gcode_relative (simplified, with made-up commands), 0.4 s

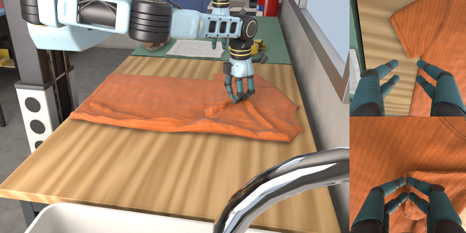R 557 -22 883, 4 3 -100, 53 -85 -1, 0, tips 19 -9 128, 19 5 127, -19 8 129, -19 -7 128. L 464 266 970, 0 0 -100, 13 -99 0, 36, tips 18 26 131, 19 -26 131, -19 -26 131, -19 26 131. Base. Camera 561 -1009 1335, -18 86 -47, 98 20 -1

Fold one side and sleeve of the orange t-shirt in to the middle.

T1 G91 G1 X0.7 Y-0.5 Z-0.2 A-0.2 B0.0 C-0.1 S0.0
